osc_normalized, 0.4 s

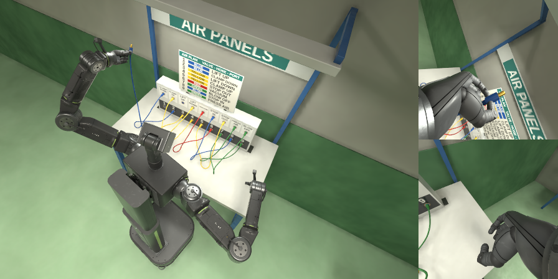R 394 -374 1051, 9 62 -78, 65 -63 -42, 14, tips 14 21 91, 14 58 91, 6 37 63, -8 34 56, -17 33 50. L 290 381 1563, 89 -45 -3, -38 -78 50, 4, tips 15 -27 90, 15 -48 92, 6 -38 52, -8 -36 46, -18 -35 42. Base. Camera -244 -444 2212, 50 30 -81, 63 -77 10

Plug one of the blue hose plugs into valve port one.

[0.000, 0.000, 0.000, 0.000, 0.000, 0.000, 0.65, 0.000, 0.000, 0.000, 0.000, 0.000, 0.000, 0.000, 0.000, 0.000, 0.000, 0.000, 0.000, 0.000, 0.000, 0.000, 0.000, 0.000, 0.000, 0.000, 0.000, 0.000, 1.00, -0.010, 0.002, 0.001, 0.000, 0.000, 0.000, 0.000, 0.006, 0.007, 0.000, 0.000, 0.000, -0.002, 0.000, 0.007, 0.000, 0.000, 0.000]
